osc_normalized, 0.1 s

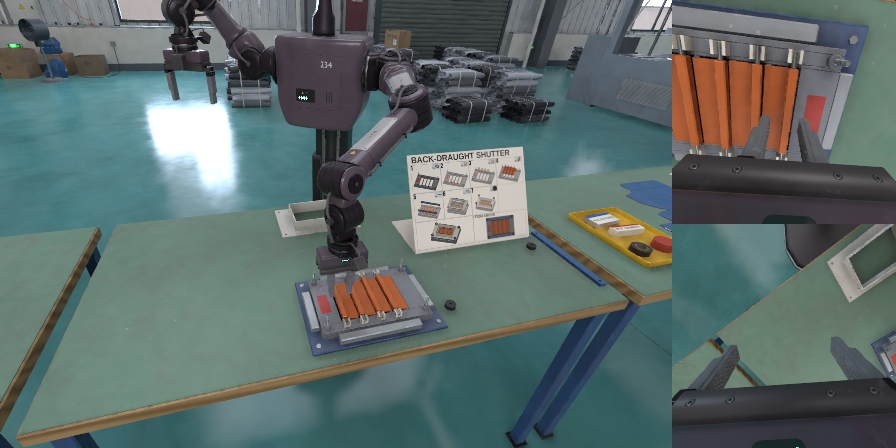R 345 -295 1212, 0 0 -100, 0 100 0, 110. L 621 213 868, 1 0 -100, 52 -85 0, 33. Base. Camera 1224 346 1449, -82 -20 -54, -26 97 3

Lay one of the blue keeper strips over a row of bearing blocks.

[0.000, 0.000, 0.000, 0.000, 0.000, 0.000, -1.00, -0.088, 0.070, 0.031, 0.003, 0.001, 0.076, 0.40, 0.000, 0.000, 0.000]
